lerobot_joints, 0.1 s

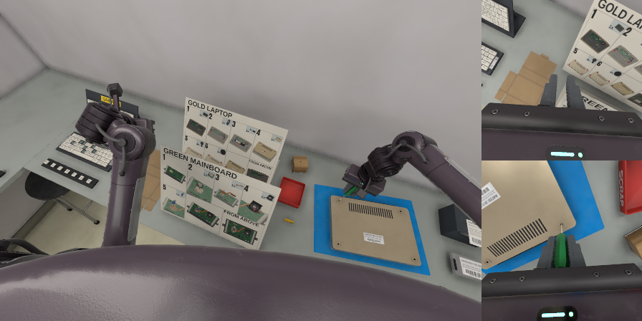R joints 33 55 -47 80 -76 -27 129, 450 -365 123, 0 1 -100, 48 88 1, 18. L joints 4 9 1 123 67 -95 122, 495 329 330, 56 6 -83, 10 -100 0, 14. Torso joints 918. Base. Camera 124 5 814, 52 5 -85, 9 -100 0
{"right_j1.pos": 33.2, "right_j2.pos": 54.6, "right_j3.pos": -47.4, "right_j4.pos": 80.1, "right_j5.pos": -76.0, "right_j6.pos": -26.7, "right_j7.pos": 128.6, "right_grip.pos": 16, "left_j1.pos": 3.8, "left_j2.pos": 8.8, "left_j3.pos": 0.5, "left_j4.pos": 122.6, "left_j5.pos": 66.6, "left_j6.pos": -94.9, "left_j7.pos": 122.2, "left_grip.pos": 13, "t1.pos": 917.6, "forward.pos": 0.0, "left.pos": 0.0, "turn_left.pos": 0.0}

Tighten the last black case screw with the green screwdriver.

{"right_j1.pos": 36.6, "right_j2.pos": 55.9, "right_j3.pos": -52.7, "right_j4.pos": 80.3, "right_j5.pos": -74.9, "right_j6.pos": -24.2, "right_j7.pos": 102.1, "right_grip.pos": 0, "left_j1.pos": 3.8, "left_j2.pos": 9.0, "left_j3.pos": 0.4, "left_j4.pos": 122.6, "left_j5.pos": 66.6, "left_j6.pos": -95.1, "left_j7.pos": 122.4, "left_grip.pos": 13, "t1.pos": 916.9, "forward.pos": -0.1, "left.pos": -0.2, "turn_left.pos": 0.0}
